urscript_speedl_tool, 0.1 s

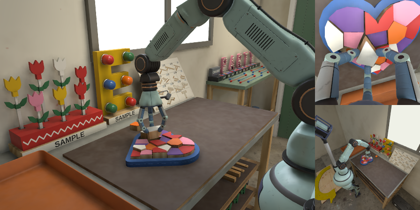R -25 384 891, 6 99 -16, 12 -16 -98, 42, tips 0 -28 147, 26 15 146, -25 15 146. Base. Camera 481, 0 31 95, 100 2 0

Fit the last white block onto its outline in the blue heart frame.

speedl(in_tool([-0.003, -0.008, 0.049, 0.00, 0.00, 0.00]), a=5)
rq_move(206)
set_thumb([0.000, 0.000, 0.000])
set_index([0.000, 0.000, 0.000])
set_middle([0.000, 0.000, 0.000])
set_base([0.000, 0.000, 0.00])
